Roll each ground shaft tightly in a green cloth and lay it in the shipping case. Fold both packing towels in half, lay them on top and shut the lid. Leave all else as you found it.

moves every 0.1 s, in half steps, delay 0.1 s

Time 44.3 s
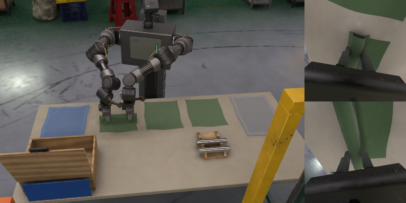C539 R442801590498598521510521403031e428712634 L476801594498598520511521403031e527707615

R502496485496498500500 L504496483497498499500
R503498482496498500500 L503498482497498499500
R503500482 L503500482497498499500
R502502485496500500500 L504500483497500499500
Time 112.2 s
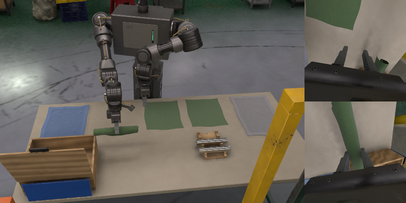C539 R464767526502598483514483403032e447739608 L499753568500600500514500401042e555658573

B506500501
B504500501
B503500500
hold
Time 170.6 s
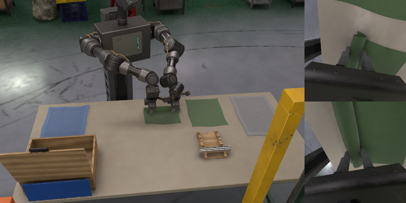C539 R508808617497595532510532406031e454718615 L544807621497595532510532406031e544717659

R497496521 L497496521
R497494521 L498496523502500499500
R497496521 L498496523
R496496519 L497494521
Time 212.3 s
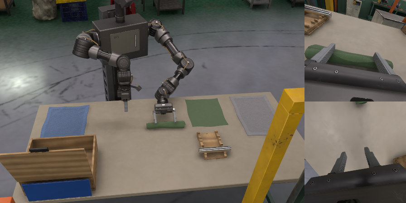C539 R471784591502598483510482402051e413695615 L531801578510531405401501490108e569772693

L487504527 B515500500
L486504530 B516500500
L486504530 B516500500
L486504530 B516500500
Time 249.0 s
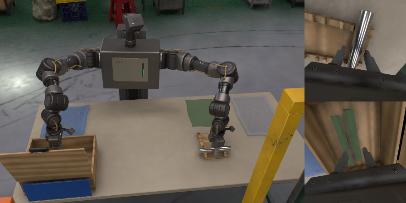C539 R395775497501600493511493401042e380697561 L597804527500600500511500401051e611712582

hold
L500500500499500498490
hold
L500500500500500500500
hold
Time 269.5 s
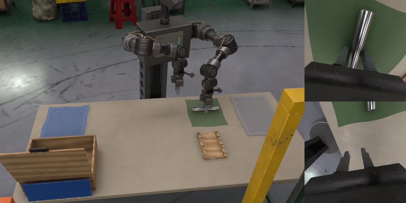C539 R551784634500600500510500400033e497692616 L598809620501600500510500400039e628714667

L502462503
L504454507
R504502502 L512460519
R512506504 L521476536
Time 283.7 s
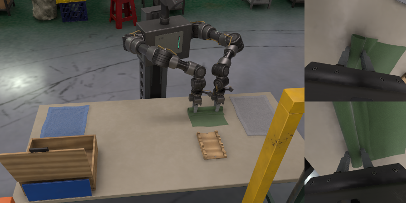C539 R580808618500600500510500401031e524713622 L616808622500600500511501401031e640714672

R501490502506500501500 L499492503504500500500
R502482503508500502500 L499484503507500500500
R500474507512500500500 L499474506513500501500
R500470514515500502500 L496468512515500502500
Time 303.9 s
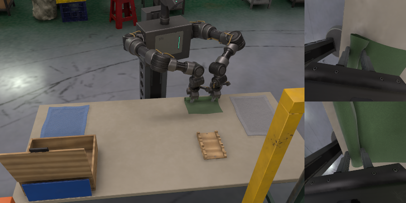C539 R577807645497595532510532406031e521718619 L613807649497595532510532406031e641711674

hold
R500496500
hold
R502496499
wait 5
L497498499
R500498500
L497500499
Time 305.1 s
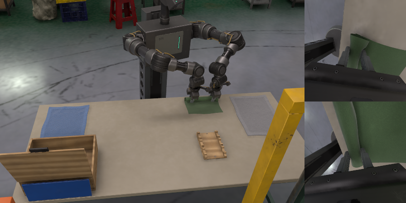C539 R577807645497595532510532406031e521718619 L613807649497595532510532406031e641711674

R500500500
L498500501
R502500499
L497502499
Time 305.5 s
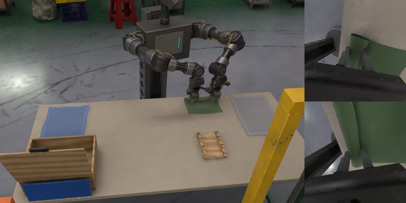C539 R577808645497595532510532406031e521719619 L613808649497595532510532406031e641711674

R502500499
R500496500 L500496500500500500500
hold
L500498500
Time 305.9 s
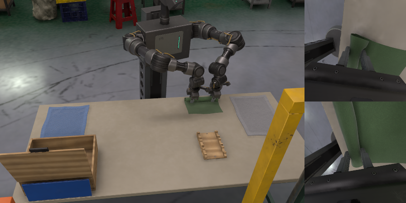C539 R577808645497595532510532406031e521719619 L613808648497595532510532406031e641711674

hold
hold
hold
R500498500500500500510 L500498500500500500510
R500502500500500500504 L498502501500500500504
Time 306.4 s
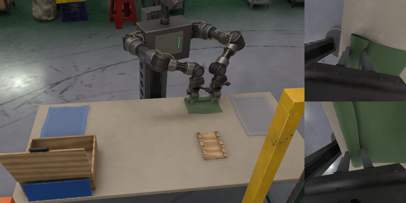C539 R577808645497595532510532406031e521719619 L613808648497595532510532406031e641711674

hold
hold
R498500501500500500505 L500500500500500500505
R498500501
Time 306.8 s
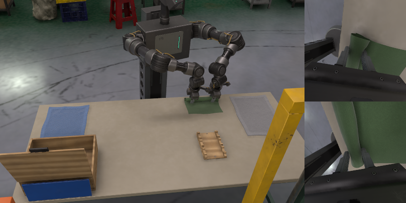C539 R577808645497595532510532406035e521719619 L613808648497595532510532406035e641711674

hold
hold
hold
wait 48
R501496497 L501492497
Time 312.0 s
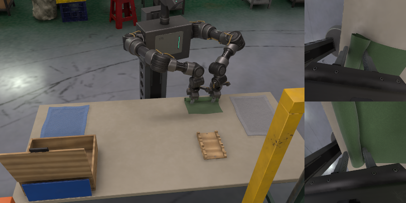C539 R577808645497595532510532406041e521719619 L613808648497595532510532406040e641711674

R501492497500500500503 L501480494500500500503
R500484496 L501464487
R500478496 L501454483500500500503
R501470490 L500454478494506499500
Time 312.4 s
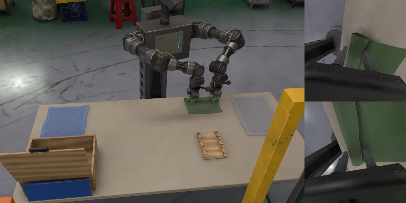C539 R577806644497595532510532406044e521718619 L613803647497595532510532406046e640709674

R500466488 L502462473490514499500
R496462483498500501500 L504474469483522499500
R492462479496500500500 L503482467478526500505
R483468473493500500500 L503484467474530500500
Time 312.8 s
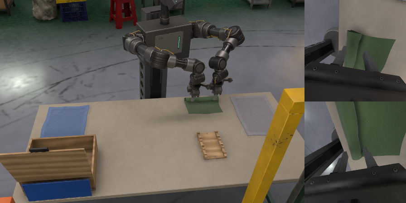C539 R577799641497595531510531406044e520713620 L614796641500597524500524403051e638703675

R475476468489500498504 L502486466474530500503
R471482466487500499500 L502486466474530500500
R470482464486500500500 L502486463476530499500
R470484464486500500500 L502486463476530499500
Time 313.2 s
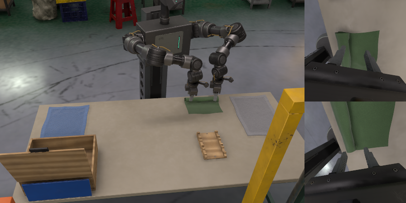C539 R572794635498597524510524404048e515708618 L614793634504600506480507402054e641699678

R470484467487500499500 L501488464476530499505e512484516
R468482466487500499500e469470496 L501488464474530500500e515484516
R468482466486500500504 L499488465474530500505
R471482466486500500500 L499488469476528496500
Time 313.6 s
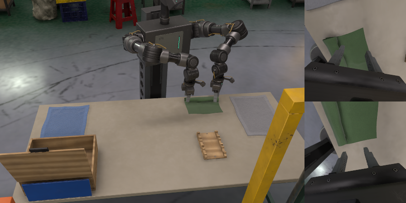C539 R566791628498599515510515402048e509703617 L615791627504599488460491409064e643696681

R471486466487500499500 L499490472479528492506
R472486461487500499500 L498492475482530487500
R473488458487500499500 L498494478483530485506
R478490457487500499500 L500494481484530482500
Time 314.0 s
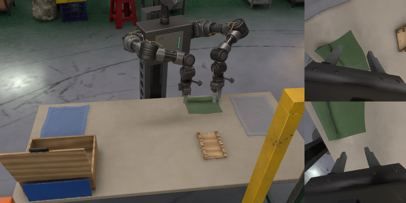C539 R561788620499600506511506401052e503699616 L614789621506596474442482421075e645694682

R480490458490500499500 L501494483484530482506
R484492456490500499500 L500494481484530482500
R484494453490500499500 L497494481482530483506
R486496452490500499500 L497496481482530483500
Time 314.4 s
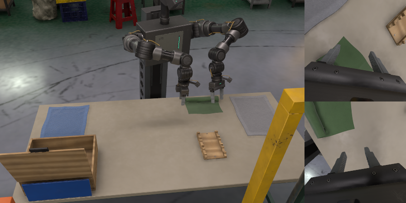C539 R557786612500600498510498401052e499697615 L614788618511592461424482437087e644693682

R487496454493500500500 L497496481484530482506
R487496454493500500500 L498494482484530482500
R487496454490500499500 L497494481484530482506
R487496454490500499500 L497494481484530482500
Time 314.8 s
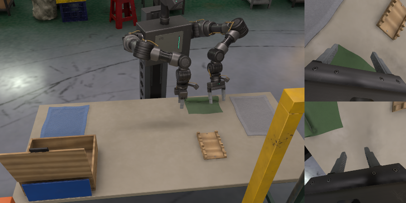C539 R554786602500600493511493401052e497696615 L614787614512585449411486456099e644693682

R488496455490500499500e491492501 L495494482484530482505
R488496455492500498500 L496494483483528485500
R489496460492500498500 L496494483486526485504e524522508
R490496466493500500500 L496496486487522487500
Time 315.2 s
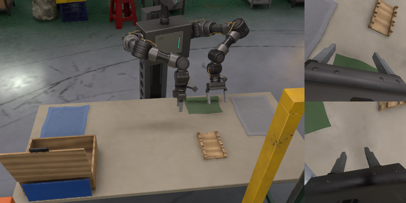C539 R552785593501599487510487401052e495695614 L613786610510577437403494476109e646694683

R492498472 L495496489489518490500
R494498480496500500500 L497498492493514493500
R496500486 L500498496495510496500
R497498492497500499500
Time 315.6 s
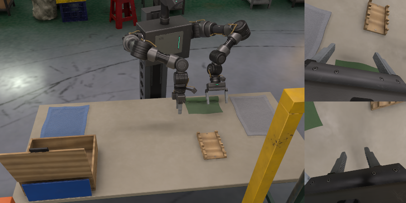C539 R550785588501599483511483402052e494695614 L612785608508573432401499488109e649697684

hold
L500500500499500498500
hold
hold
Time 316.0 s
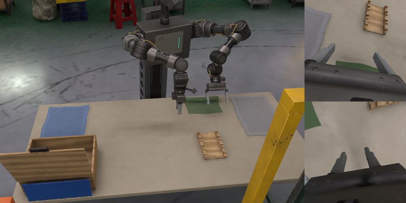C539 R550784587502598483510483402052e493695614 L613785608507572431401500490109e650698685

hold
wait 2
L499500498
hold
hold
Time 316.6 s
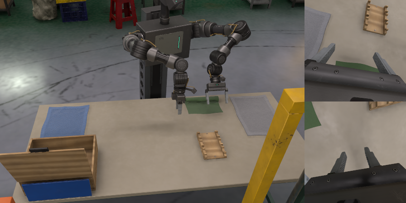C539 R550784587502598483510483402052e493695614 L613785607507572431401500490109e650698684

hold
B499500500
B491500500
B476500500
L499494506500500500500 B461500501
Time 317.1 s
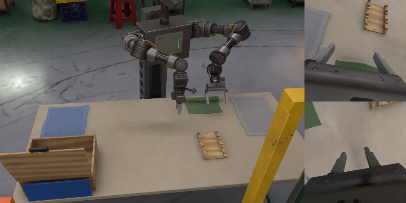C539 R549785589501599483510483402052e493695615 L612786609507572431401500490109e649698686

B451500501
B447500502
B449500501
B457500501
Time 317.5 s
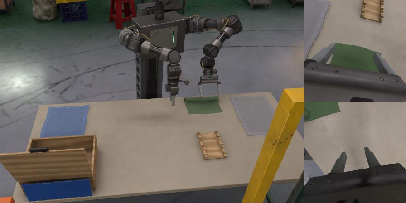C539 R541783610502598482511482402052e485695633 L603784630508571430401500489109e641698704

B471500501
R503508493
hold
hold
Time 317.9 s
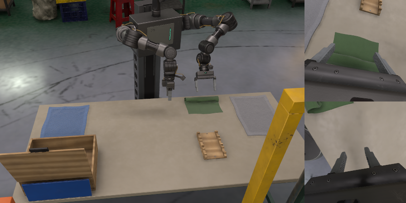C539 R537784619502598482511482402052e480695645 L599785639508572431401500489109e636698716

hold
hold
hold
hold
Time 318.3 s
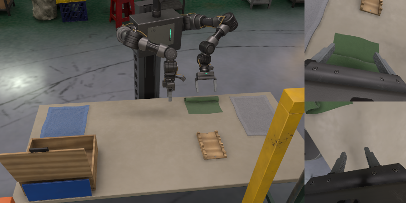C539 R537785618502598483511483402052e480696645 L600785639508572431401500489109e636698716

hold
hold
L493502500498502501500
L478506500497508502500
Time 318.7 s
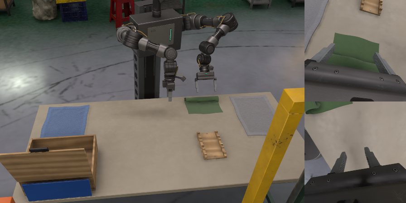C539 R537785618502598483511483402052e480696645 L600785638508572431401500489109e636698716

L457514496494516506500
L436518493491522508500e519548497
L419518492486528511500e524568497
L410514493480530513500e529582501
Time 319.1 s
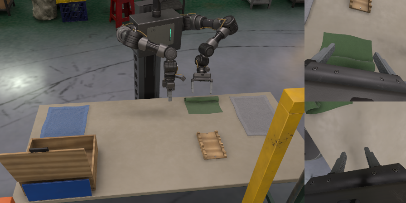C539 R537785618502598483511483402052e480695645 L590788637496569427400496501109e638703715

L410504496475528513500e533596507
L417492496470524512500e533608510
L433482495465516513500e532616520
L459476495463506509500e529618527
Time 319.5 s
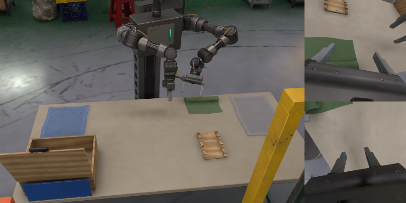C539 R537785618502598483511483402052e480695645 L573788636477554419403490520109e643721715

L487474499464496507500e528622537
L517474501469488503500e525620546
L543482504474480500500e522614553
L563492510481474496500e516602554
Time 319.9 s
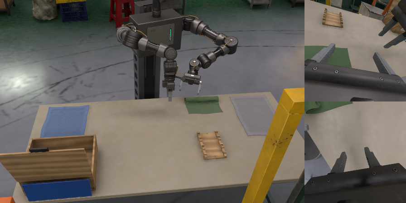C539 R537785618502598483511483402052e480696645 L572783636479534408402491519109e649743721

L575506516488472493500e509598556
L579514520495472492500e507586555
L576518523500474493500e503570550
L567520524503476493500e501556542
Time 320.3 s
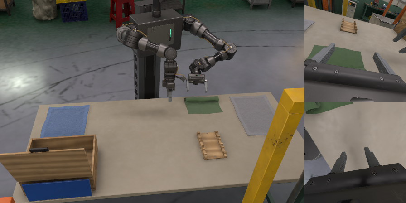C539 R537785618502598483511483402052e480696645 L586785639498528404400496501109e651762732

L552518519504482495500e499540532
L535516513504488495500e500526522
L519506507
hold
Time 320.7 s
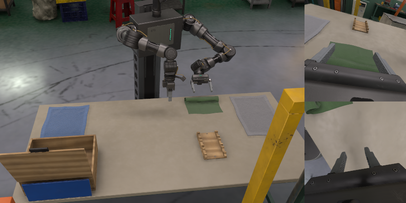C539 R537785618502598483511483402052e480695645 L595788643509531405400500490109e651770739

hold
hold
hold
L498504501
L498510501
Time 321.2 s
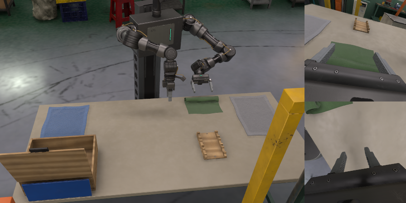C539 R537785618502598483511483402052e480695645 L596788643510531405401500490109e652770740

L500518500
L500522500
L500526500
L498530501
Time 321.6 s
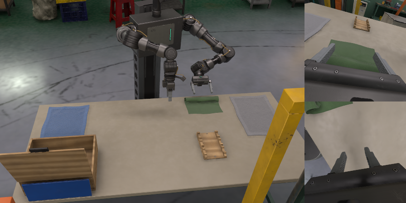C539 R537785618502598483511483402052e480695645 L596792643510531405401500490109e651772740

L498532501
L501528502
L500524500
L498520501
